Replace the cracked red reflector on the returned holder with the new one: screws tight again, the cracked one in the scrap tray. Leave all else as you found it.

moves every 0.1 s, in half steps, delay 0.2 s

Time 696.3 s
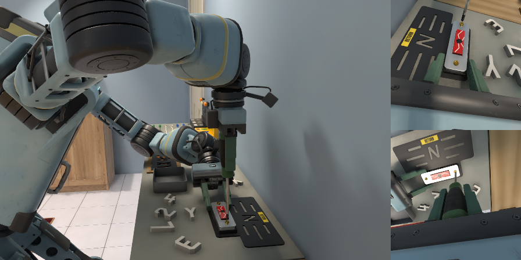C513 R512562411500600499509499400029e471496347 L510599436513550414401501486041e450579537

R496492511502606502500
R495490517502606500500
R494490521502608500500
R494490525500608502500e508478521
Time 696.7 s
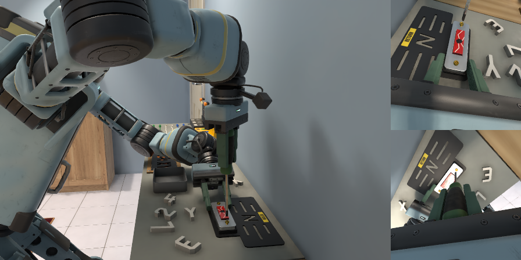C513 R511561412500600500439500421029e471493348 L510599436513550414401501486041e450579537

R495490527502608502500
R495492529502608502500
R493492530502608502500
R495492531500606500500
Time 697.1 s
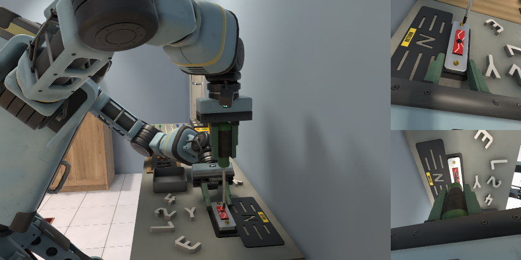C513 R510559418500600500400500491029e472487353 L510599436513550414401501486041e450579537

R496492533500606502500e504466534
R496492533502608502500e504470536
R495494531502608502500e501466538
R495496531502608500500e497462541
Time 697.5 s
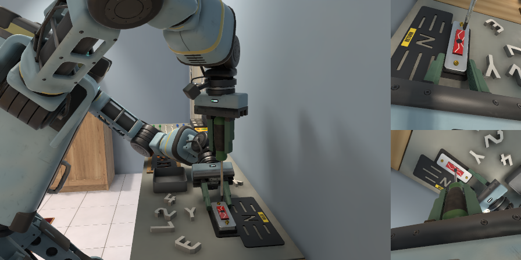C513 R509557425500600500425500566029e473479361 L510599436513550414401501486041e450579537

R495496529500608500500e496462543
R497498527500608502500
R500498524502608502500e495470540
R499498518502606502500e502490522
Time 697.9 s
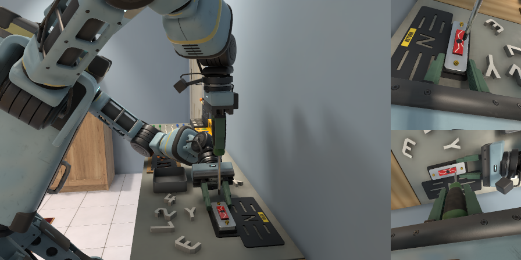C513 R508556431500600500498500600029e473471370 L510599436513550414401501486041e450579537

R499500514500606502500e510504508
R502504510500608502500e511508504
R501504508500600500500e507506503
R501502504500562500500e504504499
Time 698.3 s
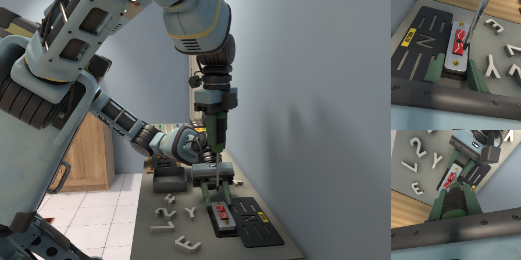C513 R508556436500600500572500570029e473468375 L510599436513550414401501486041e450579537

R500500500500522500500
hold
hold
R502512500e509514492
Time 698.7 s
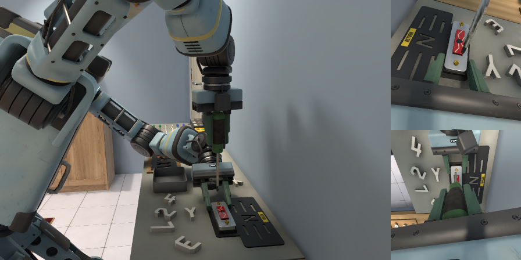C513 R508556437500600500596500528029e474469376 L510599437513550414401501486041e450579537

R504524497e518528487
R504528497e518528487
R502524500e515522491
R500518500e511518492
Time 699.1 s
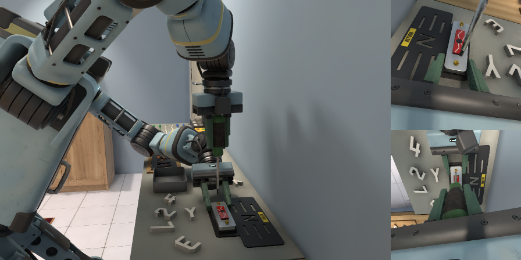C513 R508559436500600499596500528029e476472375 L510599437513550414401501486041e450579537

R500516500500502500500e509516492
R500514500e509518492
R500514500500492500500e512524488
R498510498500454500500e519550472
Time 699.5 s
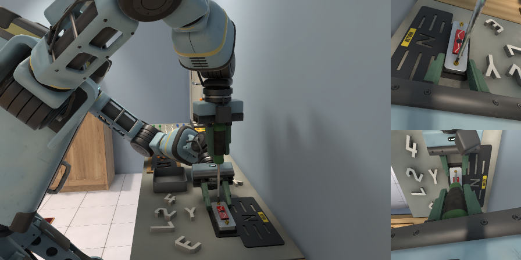C513 R509564436500600500596500528029e479477373 L510599437513550414401501486041e450579537

R498510498500414500500e519556470
R500510498500394502500e513540479
R498510498500390500500e508528486
R498510498500390500500e506524489
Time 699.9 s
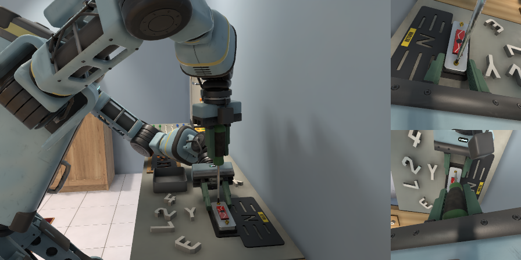C513 R508564436501600499581500558029e482485369 L510599437513550414401501486041e450579537

R497510496500390500500e506524491
R499510496500390500500e504520491
R500510498500398500500e505520493
R500508498498436500500e506516497
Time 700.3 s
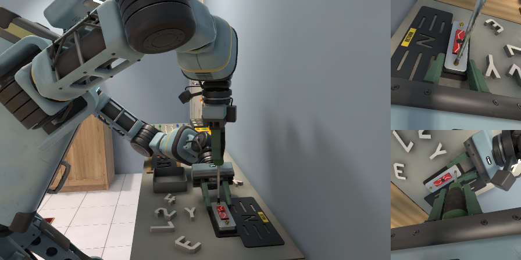C513 R508564436500600500512500599029e483489366 L510599437513550414401501486041e450579537

R500508498500476500500e502506498
Re500500500
hold
R500508500500494500500
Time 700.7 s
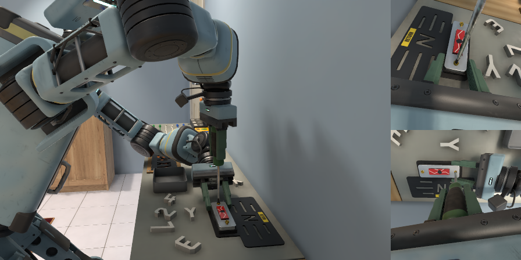C513 R508564436500600500464500593029e484492365 L510599437513550414401501486041e450579537

R500510498500458500500
R500510498500422500500e505518495
R500510498498406498500e504520491
R500510498498402498500e505520495
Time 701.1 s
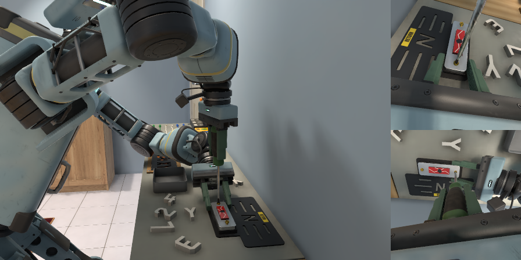C513 R508564436500600500452500588029e483492365 L510599437513550414401501486041e450579537

R502510498500400500500e503516493
R502510498500400500500e503516495
R502510498500402500500e503516495
R502510498500402498500e503516495
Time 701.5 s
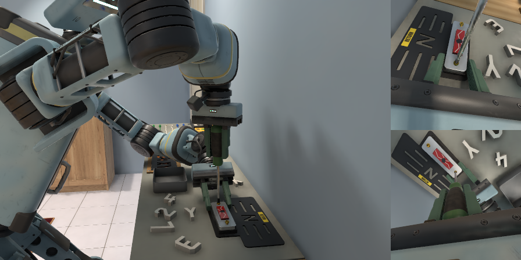C513 R508564436500600500406500533029e484495364 L510599437513550414401501486041e450579537

R502510498500402498500e503516495
R502510500498400500500e506516499
R502510500498400500500e506516501
R502510500500402500500e504514499
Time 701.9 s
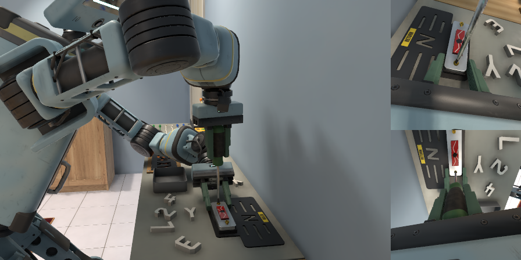C513 R508564435500600500408501461029e485498363 L510599437513550414401501486041e450579537

R500510500500402500500e504514499
R500510500500400498500e504514501
R500510502500400498500e504514499
R500510502498402500500e504510501
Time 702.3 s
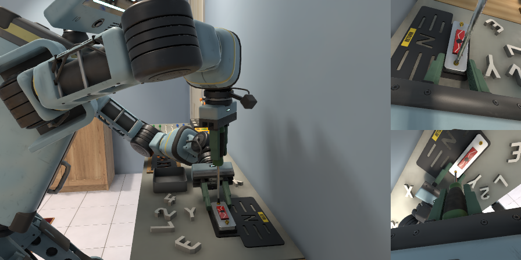C513 R509564435500600500459500409029e485500363 L510599437513550414401501486041e450579537

R500510502498402500500e504510501
R500508500500408500500e502510500
R500500500500442500500e499504496
R500490500500486500500
